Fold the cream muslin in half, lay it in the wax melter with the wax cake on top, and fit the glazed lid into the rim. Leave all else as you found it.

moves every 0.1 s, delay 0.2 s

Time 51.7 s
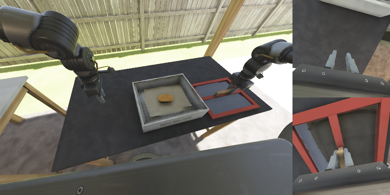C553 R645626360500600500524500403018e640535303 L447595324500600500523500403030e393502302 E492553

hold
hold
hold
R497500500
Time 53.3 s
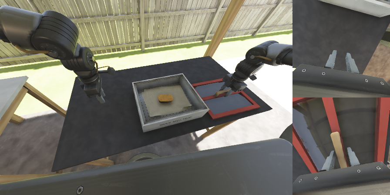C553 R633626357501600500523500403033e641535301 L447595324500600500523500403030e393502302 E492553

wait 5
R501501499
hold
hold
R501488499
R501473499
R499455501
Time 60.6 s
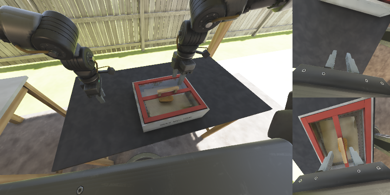C553 R545581346500600501525501403050e600494317 L447595324500600500523500403030e394502302 E492553

R523487506e510491487
R511494502
hold
R500500500
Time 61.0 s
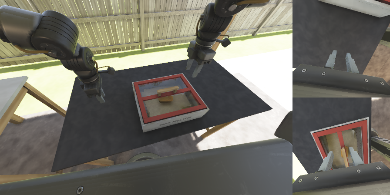C553 R557574349500600500525500403050e606493313 L447595324500600500523500403030e393502302 E492553

hold
hold
hold
hold
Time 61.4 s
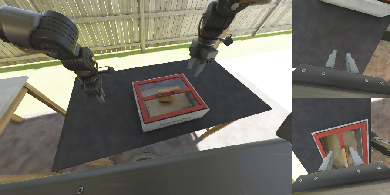C553 R559574350500600500525500403050e606492312 L447595324500600500523500403030e393502302 E492553

R499500500
hold
hold
R500499500
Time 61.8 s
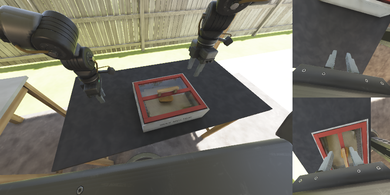C553 R558574350500600501525500403050e606492312 L447595324500600500523500403030e393502302 E492553

hold
hold
R500500500
hold
hold
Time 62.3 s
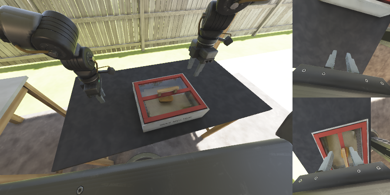C553 R558574350500600501525500403050e606492312 L447595324500600500523500403030e393502302 E492553

hold
hold
hold
hold
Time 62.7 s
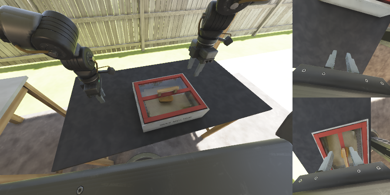C553 R558574350500600501525500403050e606492312 L447595324500600500523500403030e393502302 E492553

hold
hold
hold
hold
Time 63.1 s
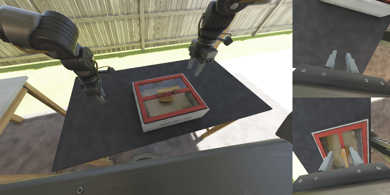C553 R558574350500600501525500403050e606492312 L447595324500600500523500403030e393502302 E492553

done
